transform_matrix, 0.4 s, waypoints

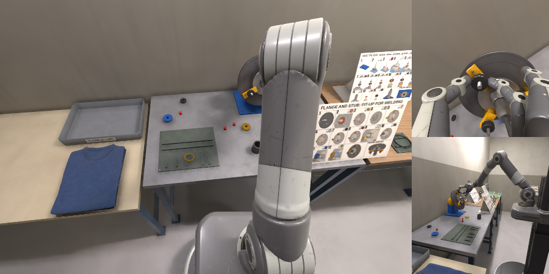R 825 -156 1173, 90 10 -42, -20 -77 -61, 34, tips 0 -31 176, 30 94 176, 0 26 178, -30 97 175. Base. Head 0 54. Camera 13 157 1693, 59 0 -81, 0 -100 0
matrix: 0.379 -0.197 0.904 0.825 -0.633 -0.768 0.098 -0.156 0.675 -0.610 -0.415 1.173; gripper: 0.034; thumb: 0.000 -0.031 0.176; index: 0.030 0.094 0.176; middle: 0.000 0.026 0.178; ring: -0.030 0.097 0.175
base: 0.000 0.000 0.000
head: -0.001 0.940

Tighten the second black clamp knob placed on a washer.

matrix: 0.385 -0.191 0.903 0.822 -0.624 -0.775 0.102 -0.155 0.680 -0.603 -0.417 1.170; gripper: 0.020; thumb: 0.000 -0.030 0.176; index: 0.030 0.095 0.175; middle: 0.000 0.025 0.178; ring: -0.030 0.097 0.176
